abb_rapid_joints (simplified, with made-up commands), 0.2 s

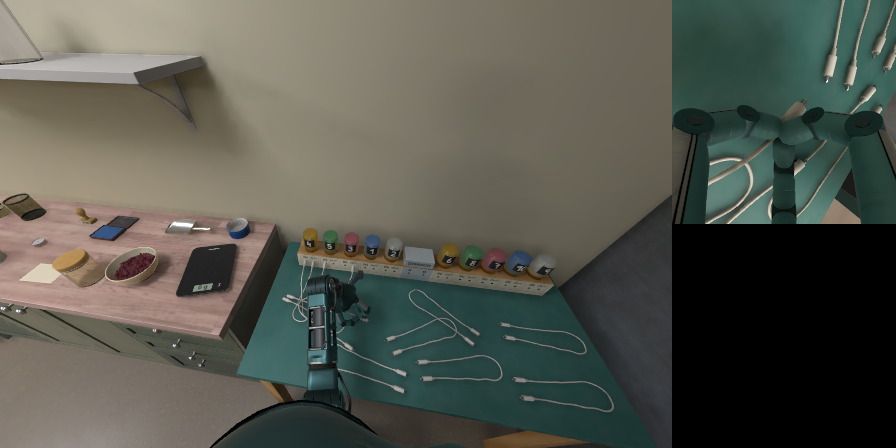R joints 20 13 95 -24 -81 162, 397 -243 50, -41 -42 -81, -90 32 29, 1, tips 0 -10 137, 4 2 134, -10 6 137. Torso joints 720. Base. Head -23 43. Camera 107 -32 801, 68 -28 -68, -39 -92 0
MoveAbsJ [19.6,12.9,95.2,-24.3,-81.3,161.8], v10, fine, tool0;
g_MoveTo 0.7;
Set_thumb [0.0,-10.3,137.2];
Set_index [4.1,2.4,134.1];
Set_middle [-9.5,5.5,137.1];
Set_torso [720.0];
Set_base [0.0,0.0,0.0];
Set_head [-22.8,42.9];

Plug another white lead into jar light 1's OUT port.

MoveAbsJ [19.9,12.8,95.6,-23.5,-80.9,160.2], v20, fine, tool0;
g_MoveTo 5.6;
Set_thumb [0.0,6.7,123.2];
Set_index [-12.8,-7.6,118.1];
Set_middle [10.5,-6.5,117.1];
Set_base [-0.1,0.0,0.0];
